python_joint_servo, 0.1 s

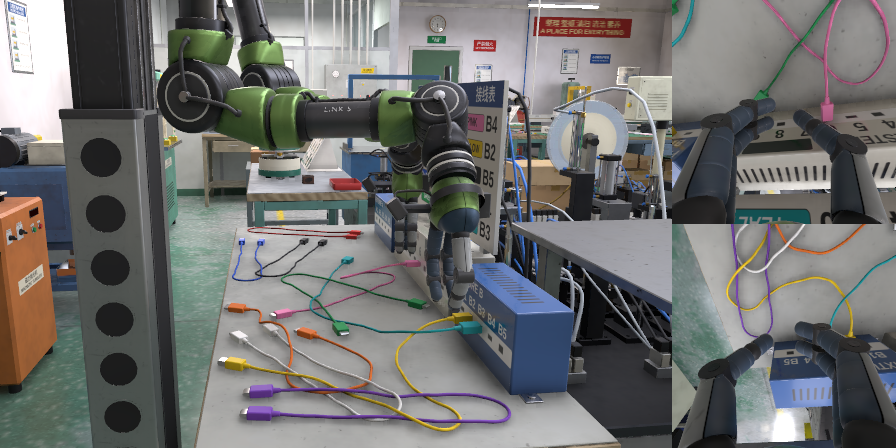R joints 20 -10 102 -38 -79 -107, 379 -401 133, 0 0 -100, 0 100 0, 24, tips 0 -21 145, 12 20 147, -12 20 147. L joints -46 11 76 -32 -104 -62, 408 -44 109, -1 -6 -100, 25 97 -6, 20, tips 0 19 145, 12 -18 147, -12 -18 146. Torso joints 816. Base. Camera 146 -1083 383, 12 97 -22, 99 -12 0
right.servo_j([0.349, -0.174, 1.782, -0.667, -1.375, -1.859])
right.gripper.move(0.024)
right.move_thumb(0.000, -0.021, 0.145)
right.move_index(0.012, 0.020, 0.147)
right.move_middle(-0.012, 0.020, 0.147)
left.servo_j([-0.797, 0.183, 1.323, -0.557, -1.821, -1.076])
left.gripper.move(0.020)
left.move_thumb(0.000, 0.019, 0.145)
left.move_index(0.012, -0.018, 0.147)
left.move_middle(-0.012, -0.018, 0.146)
torso.move(0.816)
base.move(0.000, 0.000, 0.000)

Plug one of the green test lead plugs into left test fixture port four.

right.servo_j([0.350, -0.175, 1.783, -0.667, -1.375, -1.859])
right.gripper.move(0.023)
left.servo_j([-0.915, 0.286, 1.096, -0.617, -1.729, -0.930])
left.move_thumb(0.000, 0.019, 0.146)
